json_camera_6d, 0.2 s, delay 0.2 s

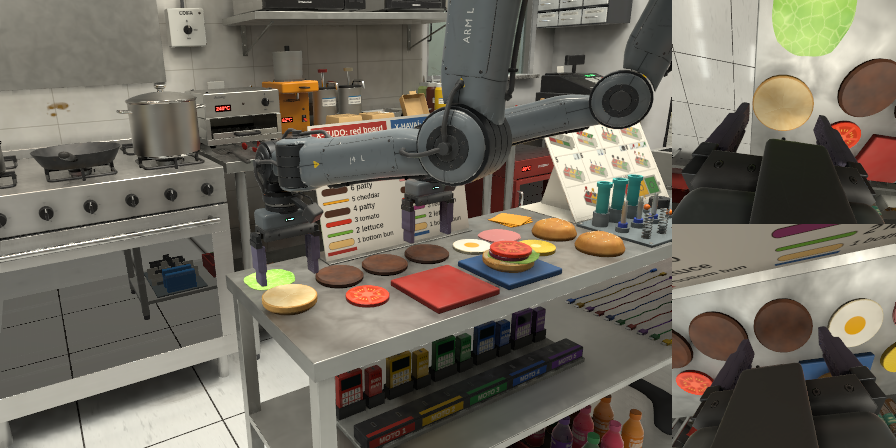R 205 19 1198, 4 95 30, 86 -18 47, 94. L -89 88 989, 4 95 31, 87 -18 46, 94. Base. Camera 1246, -3 -95 -30
{"right": {"position": [0.205, 0.019, 1.198], "rotation": [-0.502, -0.246, 0.829, 0.864, -0.183, 0.468], "gripper": 0.094}, "left": {"position": [-0.089, 0.088, 0.989], "rotation": [-0.495, -0.250, 0.832, 0.868, -0.184, 0.462], "gripper": 0.094}, "base": [0.000, 0.000, 0.000]}

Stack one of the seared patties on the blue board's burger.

{"right": {"position": [0.205, 0.018, 1.198], "rotation": [-0.502, -0.246, 0.829, 0.864, -0.183, 0.469], "gripper": 0.094}, "left": {"position": [-0.090, 0.088, 0.988], "rotation": [-0.496, -0.250, 0.831, 0.868, -0.181, 0.463], "gripper": 0.094}, "base": [0.000, 0.000, 0.000]}
